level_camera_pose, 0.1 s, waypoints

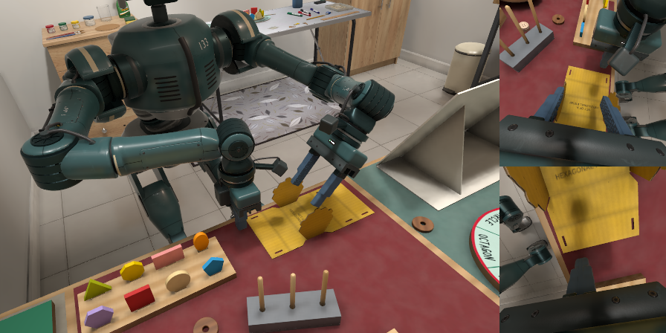R -53 528 505, -3 100 -1, 42 0 -91, 0. L 87 452 515, -58 76 -28, -43 0 90, 63. Base. Camera 554, -4 60 80, 100 6 0
R487632376497600499542500409000 L522613379442576472457500590063 B500500500

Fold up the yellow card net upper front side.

R487632376498600499542500409000 L522614379441576472457500590063
